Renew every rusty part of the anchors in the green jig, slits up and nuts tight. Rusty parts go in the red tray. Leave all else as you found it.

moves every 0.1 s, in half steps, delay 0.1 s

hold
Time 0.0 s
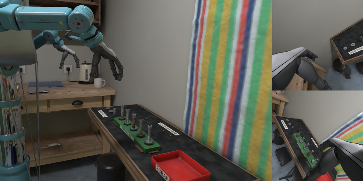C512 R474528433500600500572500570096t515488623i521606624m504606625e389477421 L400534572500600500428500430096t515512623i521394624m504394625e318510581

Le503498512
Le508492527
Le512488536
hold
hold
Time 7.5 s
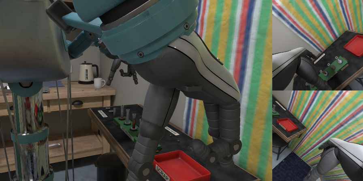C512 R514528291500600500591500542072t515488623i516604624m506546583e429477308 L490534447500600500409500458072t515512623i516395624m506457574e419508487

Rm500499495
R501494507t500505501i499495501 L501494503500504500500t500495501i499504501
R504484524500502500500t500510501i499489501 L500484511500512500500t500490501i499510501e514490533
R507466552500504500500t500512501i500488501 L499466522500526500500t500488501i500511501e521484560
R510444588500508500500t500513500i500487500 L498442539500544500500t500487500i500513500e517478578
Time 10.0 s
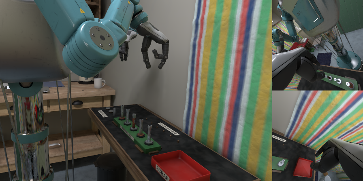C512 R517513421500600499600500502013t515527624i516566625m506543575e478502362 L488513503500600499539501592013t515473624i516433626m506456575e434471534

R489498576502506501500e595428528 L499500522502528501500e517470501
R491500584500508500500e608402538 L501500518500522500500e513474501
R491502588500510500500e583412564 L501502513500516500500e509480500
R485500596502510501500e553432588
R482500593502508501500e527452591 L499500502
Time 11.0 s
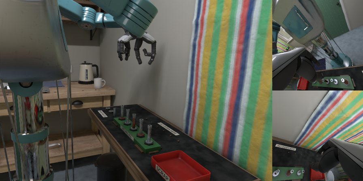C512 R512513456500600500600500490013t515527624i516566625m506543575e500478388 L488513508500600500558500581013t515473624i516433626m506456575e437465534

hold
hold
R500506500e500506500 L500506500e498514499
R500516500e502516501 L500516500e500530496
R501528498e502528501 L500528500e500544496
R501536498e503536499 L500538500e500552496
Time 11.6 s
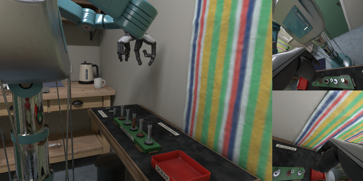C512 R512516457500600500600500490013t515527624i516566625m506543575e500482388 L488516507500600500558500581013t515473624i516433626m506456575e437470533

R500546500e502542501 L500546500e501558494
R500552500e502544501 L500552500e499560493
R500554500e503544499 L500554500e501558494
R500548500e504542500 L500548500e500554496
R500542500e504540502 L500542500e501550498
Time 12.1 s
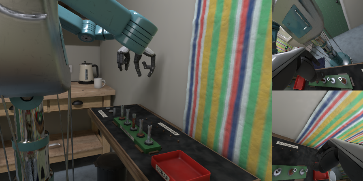C512 R512528456500600500600500490013t515527624i516566625m506543575e501491388 L488527508500600500558501582013t515473624i516433626m506456575e437483532

R500542500e504538502 L500542500e501548498
R500540500e505536502 L500540500e500546500
R500538500e507536503 L500538500e502546501
R500540500e508538501 L500542500e502550501
R500544500499500502500e506540501 L500544500e500552500
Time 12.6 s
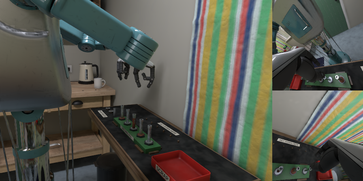C512 R512539456500600500600500490013t515527624i516566625m506543575e502501388 L488539508500600500558500581013t515473624i516433626m506456575e437496532

R500546500e506538501 L500546500e501550498
R502542501e508534501 L500542500e502546501
R500536500e508534501 L500538500e501546503
R500538500e508536501 L500538500e502548501
R500540500e508534501 L500540500e502548501
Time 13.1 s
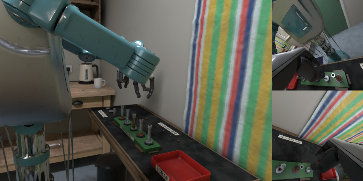C512 R512550456499600500600501490013t515527624i516566625m506543575e504511389 L488550508500600500558500581013t515473624i516433626m506456575e437509532

R500540500e510534502 L500540500e501546503
R500540500e510534502 L500540500e502546505
R500544500e510536502 L500542500e502548505
R500544500e510536502 L500544500e502548505
R500542500e512534503 L500542500e502546505
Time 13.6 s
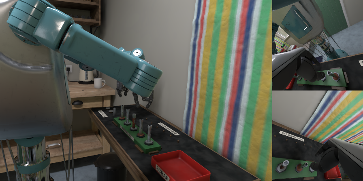C512 R512561456499600500600501490013t515527624i516566625m506543575e506520389 L488561507500600500558500582013t515473624i516433626m506456575e437522533

R500534500e514530504 L500536500e501544507
R500526500e514528504 L500526500e503540508
R500516500e509518504 L500514500e501526507
Le501510503
L500500500
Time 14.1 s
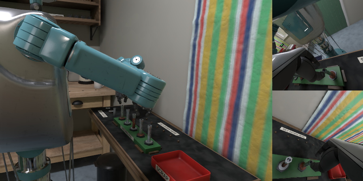C512 R512569456499600500600501490013t515527624i516566625m506543575e509528390 L488569507500600500558500581013t515473624i516433626m506456575e438532534

hold
hold
hold
R497514501e502494501 L497514501
R496524500501502498500e504490502 L496524500e493502506
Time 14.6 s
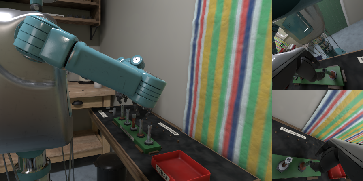C512 R512570456499600500600501490013t515527624i516566625m506543575e510528390 L488569507500600500558500581013t515473624i516433626m506456575e438533534

R497526501e504492502 L497526501e494500508
R497524501500502500500e503494503 L499522502e495498506
R498516499e501492503 L499516502e496496505
R498508499e502490501 L497510501e498494505
R500504500e502494501
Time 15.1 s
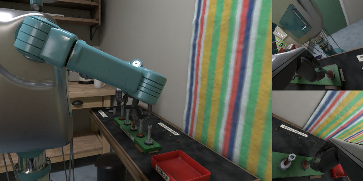C512 R511575457500600500599500489013t515527624i516566625m506543575e510525391 L487575508500600500558500581013t515473624i516433626m506456575e437532536

L500502500
hold
hold
R500500500500498500500t500503500i499499500 L501500498500498500500t500496500i500503500
Rt500505500i500497500e505486498 L501500498500496500500t500494500i500505500e499494508
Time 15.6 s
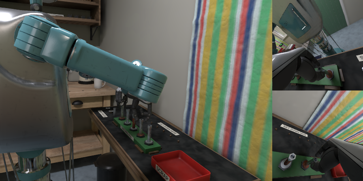C512 R511575457500600500599500489013t515527624i516566625m506543575e510525391 L487575508500600500558500582013t515473624i516433626m506456575e437532536

R500500500500496500500 L500500500500496500500i500506500e497490512
R498500499500494500500t500504500i500496500e507482499 L499500502500494500500t500495500i500506500e495490511
R498500499500492500500t500504500i500496500e507484494 L500500500500492500500t500496500i500506500e493492510
R500500500500482500500t500504500i500496500 L500500500500482500500t500498499i500503499e487492514
R502502501500446500500t500499500i500498500 L500502500500452500500t501494498i501506498m500500498e463498529
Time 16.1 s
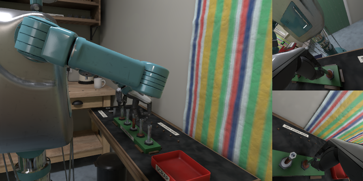C512 R511575457500600500600500494005t515532624i515562625m506543575e512521390 L487575508500600500554500584005t515468625i515439626m506456575e436530538

R502502501500410500500t500503499i500497499m500500499 L502502501500420500500t501490496i502509496m500500497
R500500500500392500500t500507498i501493498m500500497 L500500500500404500500t501489497i501510497m500500497
R500500500500388500500t501511497i502491497 L500500500500400500500t502488497m500500497
R500500500500386500500t501510497i502491497m500500497 L500500500500400500500t502489497i501510497m500500497
R498500499499390502500m500500497 L500500500499404497500m500500497
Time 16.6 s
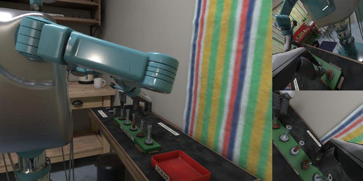C512 R511576457500600499576500565000t516538623i516556624m506543572e515514372 L488575508500600501488499599003t514467624i516441626m506456571e420532547

R500498500499406502500m500500497 L500500500499416497500m500500497
R502498501502422501500m500500497 L500500500498430499500
R502500501502430501500t499497502i499503502m500500505e506452507 L502500501497438501500m500500497
R503500499502436501500t499498502 L502500501500444500500e475512497
R504498502500460500500t499499502i499502502 L500500500500464500500
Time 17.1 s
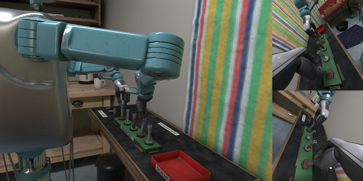C512 R510576457500600499498501600000t516540623i517555624m506543571e516500366 L488575508500600500421500562003t515467624i516441626m506456567e404534551

R499498502500484500500t500502501i500499501 Lm500500497
Rt500504500i500497500
Ri500496500
R500500500t499502500i500496500
Rt500504499i501496499m500500499 L500500500
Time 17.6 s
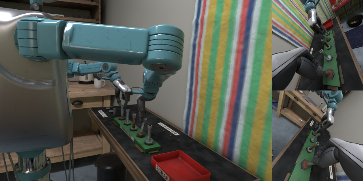C512 R510575457500600500486500599000t516541624i516554626m506544574e517500367 L488575508500600500415500553003t515467624i516441626m506456564e403535551

R500496500
R500490500t500497499i500504499
R500482500t500487500i499513500
R500480500t500482500i499516500m500500501
R500484500500510500500i499513500
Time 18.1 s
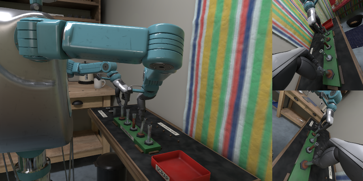C512 R511573457500600499486501599002t515535624i516560625m506544574e517498366 L488575508500600500415500553003t515467624i516441626m506456563e403535551

R503492499500536500500e498510486
R506498501500560500500e497526488
R508500501500570500500
R508500501500572500500
R507500503503572499500
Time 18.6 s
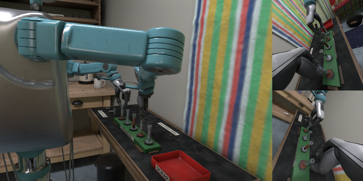C512 R512571457500600499529501596018t515524624i516570625m506544574e516504365 L488575508500600500415500553003t515467624i516441626m506456563e403535551

R509498504503570499500
R508500501502570501500
R508500501500570500500e501520547
R506500501500570500500e499518555
R508500501500570500500
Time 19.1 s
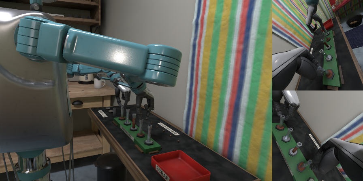C512 R514571457499600500577501564018t515523624i516570625m506544574e516510372 L488575508500600500415500553003t515467624i516441626m506456563e403535551

R506502501500572500500e497512565 Lt503489497m500499499
R508500501498572499500
R508500501498570499500e491510564
R506500501500558500500
R503500499501532498500
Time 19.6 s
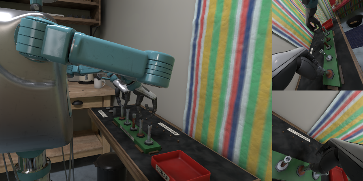C512 R516571458499600500600501504018t515523624i516570625m506544574e515514388 L488575508500600500415500553004t516467624i516441626m507455563e403535551

hold
hold
hold
R487500499t500503500i500497500
R477500496t500504500i500498500m500500499
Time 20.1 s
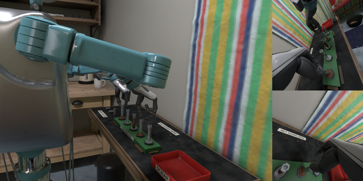C512 R516571458500600500599500490018t515524624i516570625m506544574e514515391 L488575508500600500415500553004t516467624i516441626m507455563e403535551

R474502495t500502500i500499500m499500500e500498504
R476506494t500502500i500499500e501492507
R486512498499498502500t500505499i500495499m500500499e501490507
R496516500t500501500i499500500m501500500e500494504
R500516500t500504499i500497499m500500499e498500504
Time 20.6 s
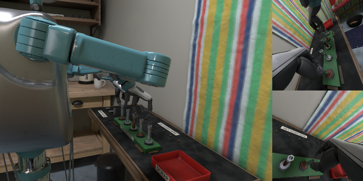C512 R511572457500600500600500491013t516528624i516567625m506543574e514514392 L488575508500600500415500553004t516467624i516441626m507455563e403535551

R500512500t500498501i500501501m500500501
R500510500
hold
Rt500499500
hold
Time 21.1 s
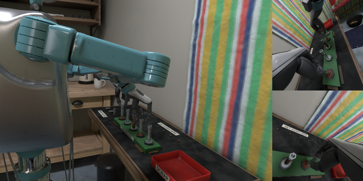C512 R511575457499600500600501491013t515527625i516567626m506543574e513515392 L488575508500600500415500553004t516467624i516441626m507455563e403535551

hold
R501500498500498500500t500506500i500494500
hold
R500500500500498500500i500494500
Rt499505500i500493500
R500500500500496500500t500501500i501493500
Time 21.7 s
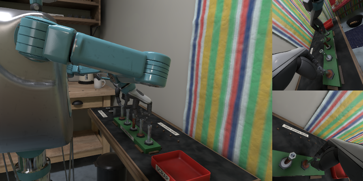C512 R511575456499600500600501492005t515532625i516562626m506543574e514515392 L488575508500600500415500553004t516467624i516441626m507455563e403535551

R500500500500494500500t500504499i500496499
R500502500500492500500t501508497i501493497m500500498
R500502500500486500500t501513496i501490496m500500497
R500500500501470498500i502490496
R500498500500458500500t501512496i502488496m500500497
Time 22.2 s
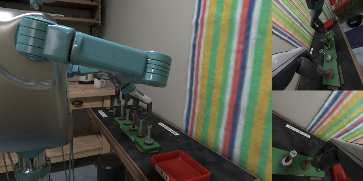C512 R511576457499600500600501502003t515533624i516559626m506544572e514514391 L488575508500600500415500553004t516467624i516441626m507455563e403535551

R500498500500468500500m500500497
Rm500500497
hold
Rt500511497m500500497 Lt501489497
R500500500500498500500
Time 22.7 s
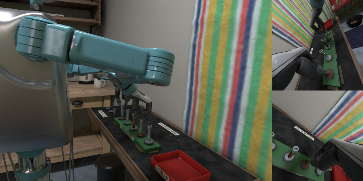C512 R511576457500600500598500520003t516534624i516559626m506544568e515512386 L488575508500600500415500553004t516467624i516441626m507455563e403535551

R500500500500480500500e504486486
R500500500500460500500m500500497
R500500500500452500500
R500500500500454500500
R500498500500470500500m500501498
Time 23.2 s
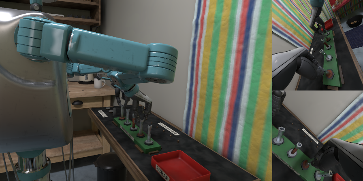C512 R511576457500600500589500546003t516533624i516559626m507544565e516509380 L488575508500600500415500553004t515467624i516441626m507455563e403535551

hold
hold
R500500500500458500500e502478472 L499500502500462500500
R500500500500416500500 L499500502500422500500
R499500497497396501500 L498500499500406500500
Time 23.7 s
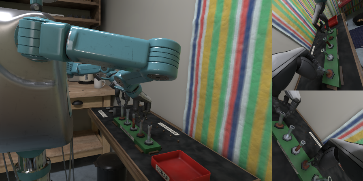C512 R511576457500600500572500570004t516533624i516559626m507545563e517507375 L488575508500600500407500537004t515467624i516441626m507455563e402535550

R498502499499398502500e501442474 L500500500500410500500
R499500502502420501500 L501500503501428498500
R500500500502444501500 L500500500501448498500
R500500500500454500500 L500500500500460500500
R502500501500456500500 L500500500499462502500
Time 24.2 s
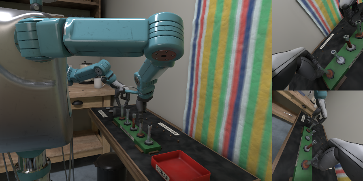C512 R510576457500600500503500600004t516533624i516559626m507545563e517491371 L488575508501600500405501469004t515467624i516441626m507455563e406546542

R504500502498456499500e501490513 L500500500500460500500
R502500501498454499500e502546486 L500500500502458501500
R498500499499448502500e502578481 L501500498502454501500
R496500498500444500500e499578493 L501500498500452500500
R498500499500436500500 L498500499500458500500
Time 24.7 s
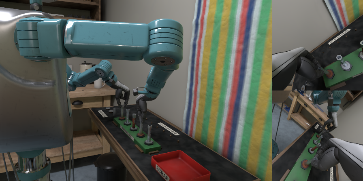C512 R510575457500600499459501591004t516533624i516559626m507545563e517501370 L488575508501600500425500434004t515467624i516441626m507455563e413552533

R498500499500418500500
R497500501500400500500 L500500500502494501500
R497502501500394500500e494520590
R498502499500394500500
R500500500498394499500
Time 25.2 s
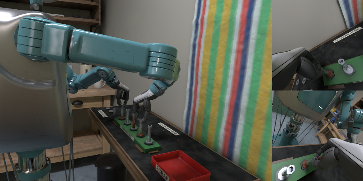C512 R510576457500600500407500538004t516533624i516559626m507545563e516509383 L488575508500600501432501426004t515467624i516441626m507455563e416553531

R500500500499410497500e479496589
R500500500499450497500
hold
hold
hold
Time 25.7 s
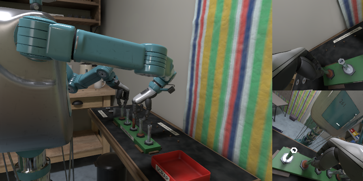C512 R510575457500600500401500488004t516533624i516559626m507545563e513509400 L488575508500600501432501427004t515467624i516441626m507455563e415553531

hold
R501500498t500510497i502490497 Lt501491497i501509497
Rt500504499i501496499 L499500502500502500500t501496499i501504499
R501500498500506500500t500499500i500501500 L499500502500506500500t500501500i500499500
R500500500500516500500 L500500500500516500500t500501500
R500502500500550500500t500498500i499501500 L501500498499552502500t500502500i500498500
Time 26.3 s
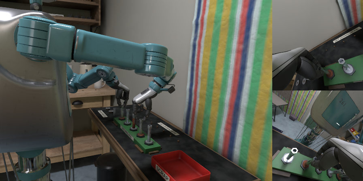C512 R510575456500600500401500489005t516532625i516560626m507545563e513509399 L487575508500600501431501428005t515468624i516440626m507455563e415552532

R500502500500586500500t500498500i499502500e519498419 L501500498499588502500t500502500i500498500
R500500500500604500500t500496500i499505500m500500501 L500500500498604499500t500504500i499495500m500500501
R500498500502606501500t500495499i500506499m500501503 L500500500498608499500t500504500m500500502
R502498501502606501500t500497500i500504500m500499507e506478410 L498498499498610499500t500502500m500501507
R502500501502604501500t500499500m500499504e504452429 L500498500498606499500m500501504
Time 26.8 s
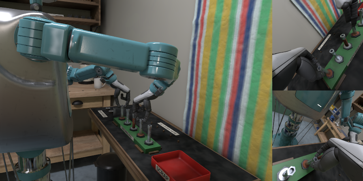C512 R510576457501600499419501558012t515528624i515565626m507545564e516508380 L488576508499600501400499493012t515472625i515435626m507455563e403542545

R502500501502586501500t500501500m500499506 L502498501496586498500m500501507
R500498500502564501500m500499505e501448483 L502498501496566498500m500499504
R500500500502554501500m500500505 L502498501498554499500
R499500497502552501500i500499499e499462497 L502498501500552500500m500500502
R498500499499554502500e499496488 L500500500500556500500
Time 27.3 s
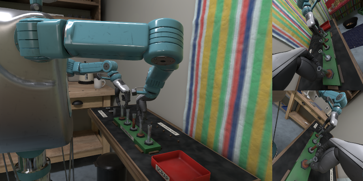C512 R511576457501600499483501598013t515527624i515567626m507544573e517493370 L488575508500600500425500566013t515472625i515433626m507455571e405533551

R500500500500556500500 L500500500500558500500
R502500501500558500500 L501500498500558500500m499500502
R502500501500564500500 L500500500500564500500
R504500502501582498500 L500500500500582500500
R504498502503600499500e499552530 L500500500500600500500
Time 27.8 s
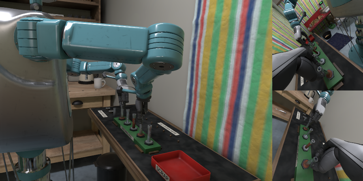C512 R510576456499600498529502596013t515527624i515566625m507544574e517501367 L488575508500600499465501594012t515472625i515433626m506456574e414532549

R502498501503608499500 L500500500501608498500
R500498500501608498500 L500500500501608498500
R500500500500606500500e491538588 L498500499502608501500e585460457
R500500500500594500500 L498500499502596501500e571446469
R498500499498556499500 L501498503502556501500
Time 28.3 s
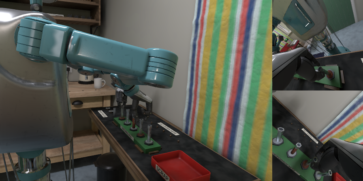C512 R511575456499600501597501524013t515527624i515566625m507544574e515515385 L487575507500600499564501577013t515472625i515433626m506456574e440524538

hold
hold
hold
R500502500500508500500t500503500i500498500 Lt500496500i501506500e498494504
R500500500500516500500t500504500i500497500 L500502500t500494500i501507500
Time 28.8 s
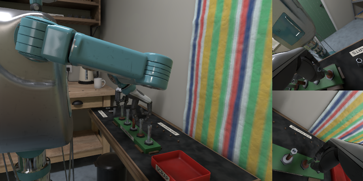C512 R511575456500600500600500507012t515527624i515566625m507544574e514516388 L487575508499600500575501566012t515472625i515434626m506456574e441522537

R500500500500512500500t500504500i500497500 L500502500501498498500i501507500e499488506
R500500500500502500500t500504500i500496500 L500500500500494500500t500495500i501507500e497488507
R500500500500492500500t500504500i500496500 L500500500500490500500t500498499i500504499e495494506
R500500500500482500500t500504500i500496500 L500500500500482500500t501494498i501507497m500500499
R500500500500448500500t499500500i500499500 L500500500500450500500t501490497i501510496m501500497
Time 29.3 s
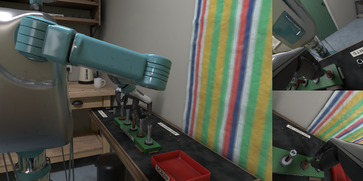C512 R511575456500600500600500503005t515532624i515562625m507544574e514516389 L487575508500600500572500569005t515468625i516441627m506456574e441520538

R500502500500412500500t500503499i501496499e514464430 L500500500500414500500t501488496
R500500500500394500500t500507497i501493497m500500497 L500500500500396500500i502510497m500500497
R500500500500390500500t501510497i502491497 L500500500498392499500t502488497i502510497m500500497
R500500500500390500500m500500497e501456430 L502500501499392497500m500500497
R498500499499394502500t500510497m500500497 L502500501501396498500
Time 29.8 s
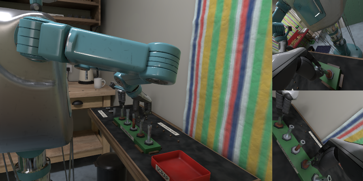C512 R511576456500600499572501570004t516533624i516560625m507544572e516508372 L487575508500600500507500600004t514467624i516441626m506456570e425524549

R499498502500414500500i501491497m500500497e503442484 L500500500498416499500t503489497m500500497
R502498501502436501500m500500497e503440508 L500500500498436499500
R502500501501446503500m500500497 L500500500498448499500
R500498500499450502500 L500500500500450500500i501511496m500500497
R502498501500452500500m500500497e501482518 L500500500500450500500
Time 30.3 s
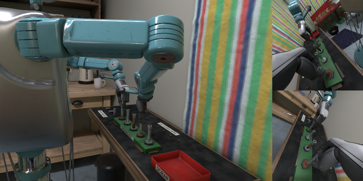C512 R510576456500600499506501600003t515534624i516560625m507544568e517493369 L488575508500600500439500579004t515467624i516441626m506456567e409523555

R501500503501452498500e502530496 L500500500500452500500e481492507
R500500500500452500500t501509498m500500497e500560485 L499500502500454500500m500499498
R498500499500452500500e499568493 L500500500500454500500
R498500499500446500500e497566503 L500500500500448500500
R498500499500428500500 L499500502499430502500
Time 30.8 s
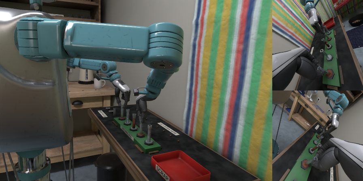C512 R511575457500600500459501591004t515534624i516560625m507544563e517504370 L488575508500600500409500542004t515467624i516441625m507455563e404523556

R498500499500410500500 L499502502500412500500
R497500501500398500500 L500500500501400498500
R497500501498392499500 L500500500500394500500
R498500499498390499500e486502608 L501500503500390500500
R500500500498396499500 L499500502500396500500
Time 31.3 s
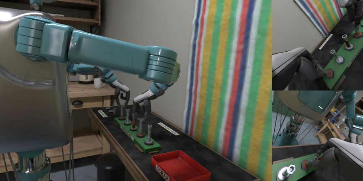C512 R510575457500600500404500528004t516534624i516560625m507544563e515511391 L488575508500600500409500460004t515467624i516441625m507455563e413536547

R501500498499430497500 L498500499502432501500
R501500498499472497500 L499500497502472501500
hold
hold
Rt501508497i501493498 Lt501491498i501508498
